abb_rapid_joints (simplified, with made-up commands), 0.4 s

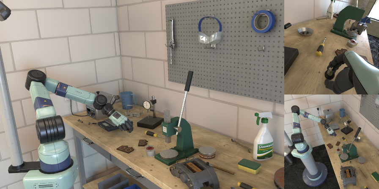R joints 62 -62 106 117 24 30 97, 361 326 38, 35 24 -91, 68 -73 7, 23, tips 15 25 124, 24 65 126, 6 63 125, -9 41 60, -21 40 55. Camera 504 -1213 668, -3 96 -26, 100 1 -7
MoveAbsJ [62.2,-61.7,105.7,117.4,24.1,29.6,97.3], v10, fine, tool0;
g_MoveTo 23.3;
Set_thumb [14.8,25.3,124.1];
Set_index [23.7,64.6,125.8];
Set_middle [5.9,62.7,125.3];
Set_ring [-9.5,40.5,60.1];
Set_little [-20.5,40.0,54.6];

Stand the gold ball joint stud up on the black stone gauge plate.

MoveAbsJ [71.8,-65.4,100.5,93.1,21.2,55.5,105.2], v300, fine, tool0;
g_MoveTo 8.6;
Set_thumb [16.1,33.5,121.8];
Set_index [22.8,59.0,124.4];
Set_middle [5.9,59.9,124.3];
Set_ring [-10.4,41.5,57.5];
Set_little [-20.6,40.0,52.2];
